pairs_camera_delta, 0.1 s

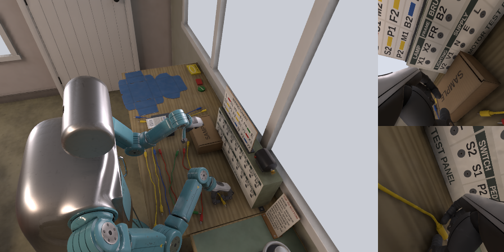R 157 353 1105, 13 91 39, 94 -24 24, 13, tips 17 27 106, 17 66 107, 6 43 75. L 13 16 1216, -21 34 92, -88 33 -32, 13, tips 17 -27 106, 17 -66 108, 6 -44 74. Base. Camera 1800, 3 -68 -73

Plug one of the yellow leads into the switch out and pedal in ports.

R: position x=+0 y=+1 z=+1 rotation rx=+0.0 ry=-0.1 rz=+0.0 grip=-3 thumb thumb_x=+1 thumb_y=+3 thumb_z=+0 index index_x=+0 index_y=-2 index_z=+0 middle middle_x=+0 middle_y=+0 middle_z=+0 | L: position x=+0 y=+0 z=+0 grip=+1 thumb thumb_x=+0 thumb_y=+0 thumb_z=+0 index index_x=+0 index_y=+0 index_z=+0 middle middle_x=+0 middle_y=+0 middle_z=+0 | base forward=+0 left=+0 turn_left=+0.0
